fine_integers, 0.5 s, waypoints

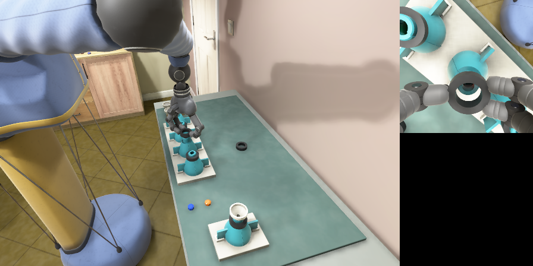R 585 -180 126, 0 0 -100, -71 71 0, 38, tips 0 -30 159, 15 31 160, -15 30 160. Base. Camera 551 -954 668, 9 81 -58, 99 -16 -6
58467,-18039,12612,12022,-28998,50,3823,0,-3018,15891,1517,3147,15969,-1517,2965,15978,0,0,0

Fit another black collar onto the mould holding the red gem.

58410,-18008,10191,12034,-29002,30,2341,0,-2020,15492,1517,2196,15675,-1517,2219,15738,-1,-3,-1
